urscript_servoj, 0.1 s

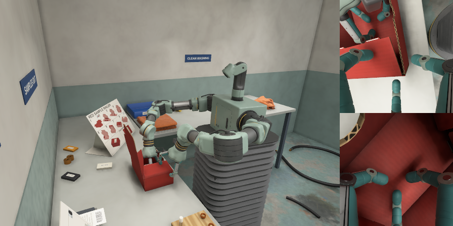R joints 83 25 -97 92 -111 74 -158, 518 -20 4, 3 33 -94, 91 38 16, 33, tips 0 -24 128, 23 13 132, -18 12 129. L joints 101 38 -108 129 -126 71 -81, 437 86 82, 25 -27 -93, -90 -41 -13, 72, tips 0 38 140, 47 -26 140, -34 -20 140. Torso joints 295. Base. Camera 719 946 701, -29 -90 -33, -95 30 2
servoj([1.4515, 0.4293, -1.6845, 1.6081, -1.9374, 1.2862, -2.7567]) # right
rq_move(196) # right
set_thumb([0.000, -0.024, 0.128]) # right
set_index([0.023, 0.013, 0.132]) # right
set_middle([-0.018, 0.012, 0.129]) # right
servoj([1.7637, 0.6647, -1.8795, 2.2436, -2.2043, 1.2439, -1.4208]) # left
rq_move(126) # left
set_thumb([0.000, 0.038, 0.140]) # left
set_index([0.047, -0.026, 0.140]) # left
set_middle([-0.034, -0.020, 0.140]) # left
set_torso([0.295])
set_base([0.000, 0.000, 0.0000])

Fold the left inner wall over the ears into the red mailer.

servoj([1.4274, 0.4312, -1.6874, 1.6019, -1.9497, 1.2609, -2.7549]) # right
rq_move(186) # right
set_thumb([0.000, -0.027, 0.132]) # right
set_index([0.023, 0.014, 0.133]) # right
set_middle([-0.024, 0.014, 0.133]) # right
servoj([1.7649, 0.6331, -1.8994, 2.2097, -2.2087, 1.2560, -1.4422]) # left
rq_move(157) # left
set_thumb([0.000, 0.034, 0.139]) # left
set_index([0.028, -0.016, 0.139]) # left
set_middle([-0.028, -0.016, 0.139]) # left
set_base([0.000, 0.000, 0.0001])
